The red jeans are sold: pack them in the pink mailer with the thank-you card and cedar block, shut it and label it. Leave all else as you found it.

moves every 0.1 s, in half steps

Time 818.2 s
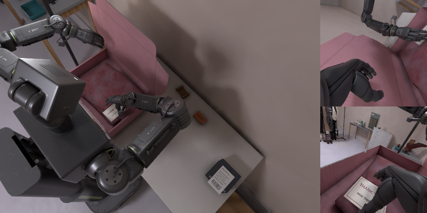C566 R453771362474594477423495564081t512490603i517586605m503589605r489590602l477588586e527682322 L433728433547585523417534544040t513487604i518435605m503434605r490434602l477433592e341685386

R527398491499512498500t500501501i501502500m500499500r500499500l500499500
R543416488498518496500
R558432487499522494500t500502501i500499500m500497500r500498500l500499501
R574452483499530494500i500499500m500498500
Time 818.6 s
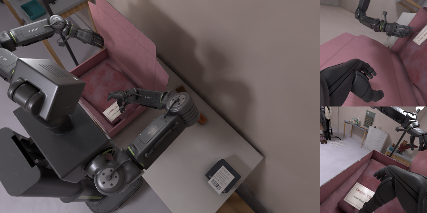C566 R459754361474594479429496571081t512491604i518587605m503588605r489588602l477587586e531665318 L433728433547585523417534544040t513487604i518435605m503434605r490434602l477433592e341685386

R587468482498536492500t500503501i500498501m500498500r500497500l500498501
R598484478498542492500t500504501i500497501l500498501
R607492478497544490500i500497500m500497500r500497500l499500500
R611498476499544489500t500503501i500499500m500499500l500499501
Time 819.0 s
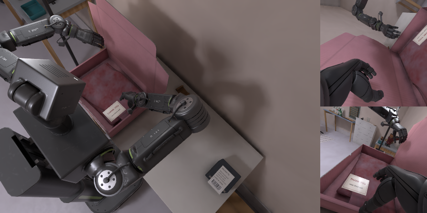C566 R473750359474595484444499583078t512494605i518584606m503586605r489586602l477585587e535654310 L433728433547585523417534544040t513487604i518435605m503434605r490434602l477433592e341685386

R611498476499544489500t500505501i500499500m500499500r500497500l500497502
R599500480497540490500t500501500l500499500e516470456
R583500483498534492500t500502500i500497500m500498500l500498501e523484453
R573500486498530492500t500496499i500501500m500499500r500498500e527500451
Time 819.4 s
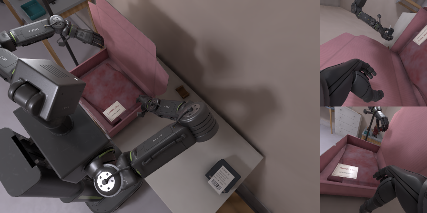C566 R492749355476597490469503595073t512498605i518582606m503584605r489582602l477582589e538648301 L433728433547585523417534544040t513487604i518435605m503434605r490434602l477433592e341685386

R580502485498532492500t500500499i500499500l500499501e532510444
R592504483497538490500t500503500i500499500m500499500r500498500e535516436
R602510485497542490500t500501500m500497500e536520433
R607514487498546487500t500502500m500498500e531524440
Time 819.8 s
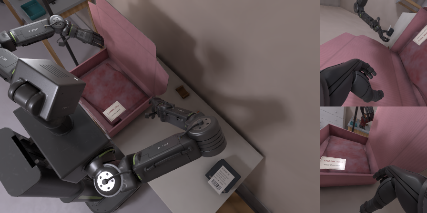C566 R507750354479598493490505599070t512499605i518581606m503583605r489580602l477581589e544651291 L433728433547585523417534544040t513487604i518435605m503434605r490434602l477433592e341685386

R608518493498546487500t500498500i500501500l500502499e523524453
R608520498498546487500t501500500l499500500e523532455
R606524503499546489500t500505500i500498500m500498500l500499500e523546457
R607526505499546489500i500497500e524562454
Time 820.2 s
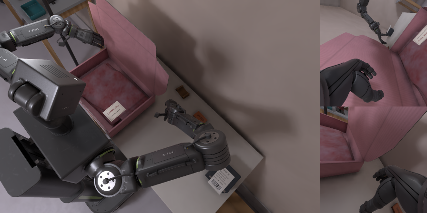C566 R526754353484599497517506598069t513499605i518581606m503581605r489580602l477581589e548656282 L433728433547585523417534544040t513487604i518435605m503434605r490434602l477433592e341685386

R607528505499546489500e524574450
R607530505499546489500t500497499i500500499l500501500e521582452
R607530505498546487500e515582459
R607530505498546487500i500501500e512584470
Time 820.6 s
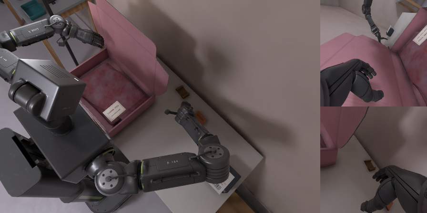C566 R544759355490599499543505590066t513501604i518579605m503580605r489580602l477582589e552668275 L433728433547585523417534544040t513487604i518435605m503434605r490434602l477433592e341685385

R608528507498546487500t500498500e504574485
R608528507499546489500e500556500
R608530507501546488500e496544520
R605528509501546488500e494534532
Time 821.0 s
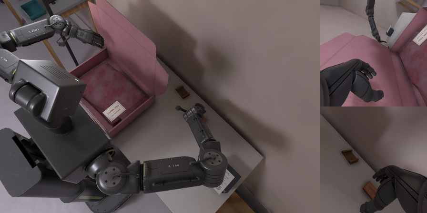C566 R562764356495600500565503576068t513499604i518580606m503580605r489580602l477581589e552679274 L433728433547585523417534544040t513487604i518435605m503434605r490434602l477433592e341685385

R581522507501536488500
hold
R517504503
hold
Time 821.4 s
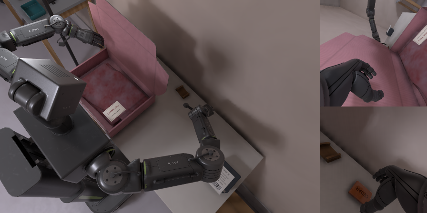C566 R573767357500600500576500565068t513499604i518580606m503580605r489580602l477581589e551682277 L433728433547585523417534544040t513487604i518435605m503434605r490434602l477433592e341685385

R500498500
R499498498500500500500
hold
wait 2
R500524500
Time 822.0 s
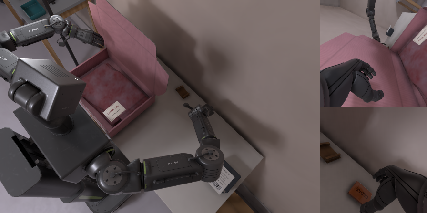C566 R573767357500600500576500565068t513499604i518580606m503580605r489580602l477581589e551682278 L433728433547585523417534544040t513487604i518435605m503434605r490434602l477433592e341685385

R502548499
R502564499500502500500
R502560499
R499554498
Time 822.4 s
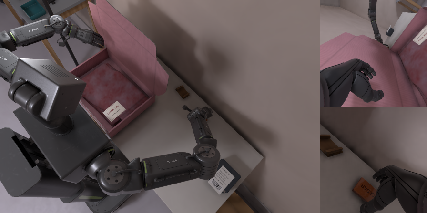C566 R573777357500600500577500564068t513499604i518580606m503580605r489580602l477581589e550688280 L433728433547585523417534544040t513487604i518435605m503434605r490434602l477433592e341685386

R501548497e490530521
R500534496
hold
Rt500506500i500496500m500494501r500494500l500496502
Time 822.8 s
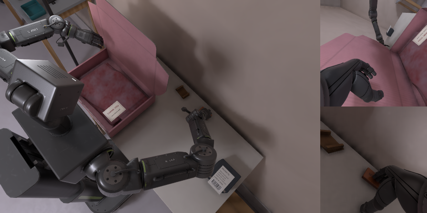C566 R573780357502600501577498564069t513499604i518581605m503580604r489580602l477581589e549691282 L433728433548585523417534544040t513487604i518435605m503434605r490434602l477433592e341685386

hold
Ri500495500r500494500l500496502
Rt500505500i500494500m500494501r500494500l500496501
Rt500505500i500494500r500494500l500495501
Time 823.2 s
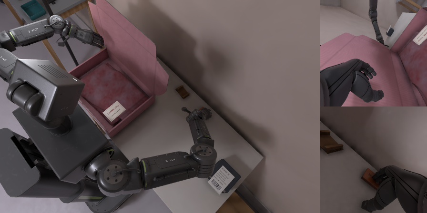C566 R574780358502600502577497564059t513506604i517578605m503577604r490572602l477574592e549692282 L433728433547585523417534544040t513487604i518435605m503434605r490434602l477433592e342685386

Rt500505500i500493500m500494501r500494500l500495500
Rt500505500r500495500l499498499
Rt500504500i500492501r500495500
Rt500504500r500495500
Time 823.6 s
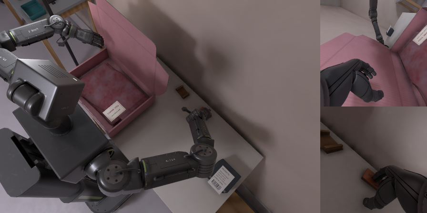C566 R574780358503600502577497564053t513511604i517577605m503576604r490566602l477569592e549692282 L433728433547585523417534544040t513487604i518435605m503434605r490434602l477433592e342685386

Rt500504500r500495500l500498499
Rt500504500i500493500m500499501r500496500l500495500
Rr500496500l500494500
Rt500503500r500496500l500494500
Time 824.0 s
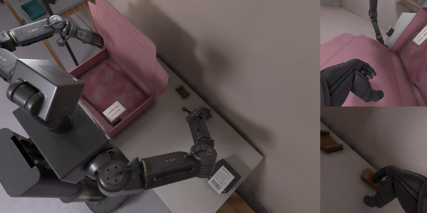C566 R574780358502600502577497564049t513515604i517577604m503577604r490560602l477565592e549692282 L433728433547585523417534544040t513487604i518435605m503434605r490434602l477433592e342685386

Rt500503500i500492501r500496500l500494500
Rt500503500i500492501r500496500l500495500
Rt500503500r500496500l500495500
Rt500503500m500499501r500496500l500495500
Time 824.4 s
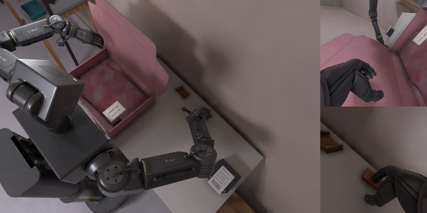C566 R574780358502600502577497564045t513519604i518576605m503577604r490555602l477558592e549692282 L433728433547585523417534544040t513487604i518435605m503434605r490434602l477433592e342685386

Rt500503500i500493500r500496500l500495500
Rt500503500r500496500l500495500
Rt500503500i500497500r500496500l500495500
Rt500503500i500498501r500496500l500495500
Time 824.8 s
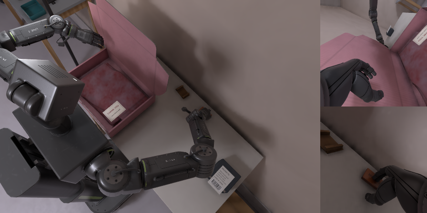C566 R574780358502600502577497564042t513522604i518576604m503577604r490550602l477552592e549692282 L433728433547585523417534544040t513487604i518435605m503434605r490434602l477433592e342685386

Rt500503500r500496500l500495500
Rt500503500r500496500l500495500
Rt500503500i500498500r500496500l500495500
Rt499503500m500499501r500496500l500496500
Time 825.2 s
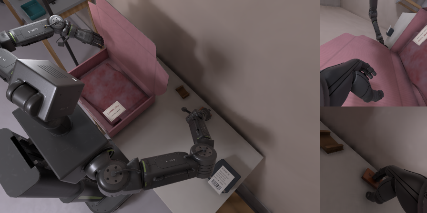C566 R574780358502600502577497564039t513526604i518577605m503578604r490545602l477546592e549692282 L433728433547585523417534544040t513487604i518435605m503434605r490434602l477433592e342685386

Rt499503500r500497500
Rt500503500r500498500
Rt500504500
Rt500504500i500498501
